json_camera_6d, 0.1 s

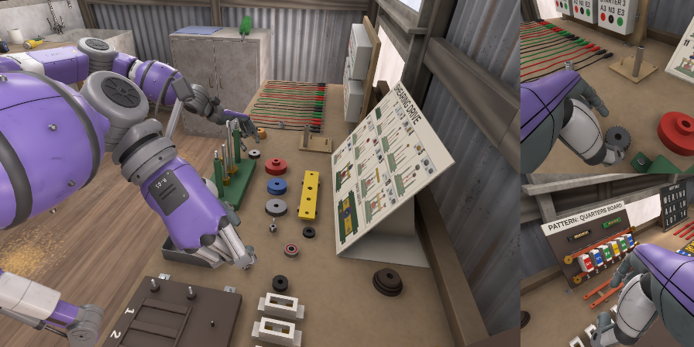R -19 85 383, 53 55 65, 37 53 -76, 25, tips 16 19 106, 16 74 108, 6 44 74, -10 40 66. L -32 -99 985, 44 88 17, -65 44 -62, 31, tips 15 -15 124, 15 -78 125, 6 -44 75, -10 -40 66. Base. Camera 529, 0 -82 -58
{"right": {"position": [-0.019, 0.085, 0.383], "rotation": [0.764, -0.641, -0.076, 0.372, 0.533, -0.760], "gripper": 0.025, "thumb": [0.016, 0.019, 0.106], "index": [0.016, 0.074, 0.108], "middle": [0.006, 0.044, 0.074], "ring": [-0.010, 0.040, 0.066]}, "left": {"position": [-0.032, -0.099, 0.985], "rotation": [0.624, -0.168, -0.764, -0.645, 0.441, -0.624], "gripper": 0.031, "thumb": [0.015, -0.015, 0.124], "index": [0.015, -0.078, 0.125], "middle": [0.006, -0.044, 0.075], "ring": [-0.010, -0.040, 0.066]}, "base": [0.000, 0.000, 0.000]}

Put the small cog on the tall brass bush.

{"right": {"position": [-0.019, 0.085, 0.383], "rotation": [0.764, -0.641, -0.076, 0.372, 0.534, -0.760], "gripper": 0.025, "thumb": [0.016, 0.019, 0.106], "index": [0.017, 0.073, 0.108], "middle": [0.006, 0.044, 0.074], "ring": [-0.010, 0.040, 0.066]}, "left": {"position": [-0.024, -0.083, 0.987], "rotation": [0.624, -0.168, -0.763, -0.644, 0.442, -0.624], "gripper": 0.031, "thumb": [0.014, -0.015, 0.124], "index": [0.015, -0.079, 0.125], "middle": [0.006, -0.044, 0.075], "ring": [-0.010, -0.040, 0.066]}, "base": [0.000, 0.000, 0.000]}
